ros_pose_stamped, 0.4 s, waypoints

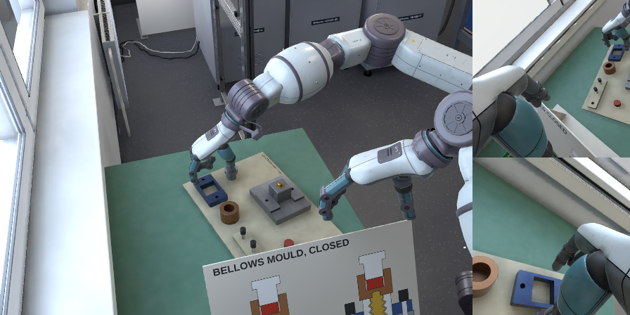R 971 -69 71, -1 0 -100, 94 35 -1, 49, tips 22 10 154, 21 105 155, 8 55 93. L 603 273 344, 0 0 -100, -100 0 0, 119, tips 21 14 152, 30 -130 154, 6 -130 154. Camera 728 901 998, 13 -75 -65, -99 -14 -4
right_pose: {position: {x: 0.9712, y: -0.0693, z: 0.0710}, orientation: {x: -0.572, y: -0.820, z: 0.005, w: 0.003}}
right_gripper: {position: 0.0492}
right_thumb: {thumb_x: 0.0215, thumb_y: 0.0103, thumb_z: 0.1535}
right_index: {index_x: 0.0213, index_y: 0.1052, index_z: 0.1550}
right_middle: {middle_x: 0.0081, middle_y: 0.0546, middle_z: 0.0929}
left_pose: {position: {x: 0.6027, y: 0.2727, z: 0.3436}, orientation: {x: -0.707, y: 0.707, z: 0.000, w: 0.000}}
left_gripper: {position: 0.1190}
left_thumb: {thumb_x: 0.0215, thumb_y: 0.0136, thumb_z: 0.1519}
left_index: {index_x: 0.0299, index_y: -0.1296, index_z: 0.1536}
left_middle: {middle_x: 0.0058, middle_y: -0.1301, middle_z: 0.1545}

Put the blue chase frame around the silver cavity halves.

right_pose: {position: {x: 0.9776, y: -0.0703, z: 0.0597}, orientation: {x: -0.535, y: -0.845, z: 0.000, w: 0.004}}
right_gripper: {position: 0.0495}
right_thumb: {thumb_x: 0.0214, thumb_y: 0.0101, thumb_z: 0.1535}
right_index: {index_x: 0.0213, index_y: 0.1054, index_z: 0.1550}
right_middle: {middle_x: 0.0081, middle_y: 0.0546, middle_z: 0.0930}
left_pose: {position: {x: 0.6023, y: 0.2728, z: 0.3435}, orientation: {x: -0.707, y: 0.707, z: 0.000, w: 0.000}}
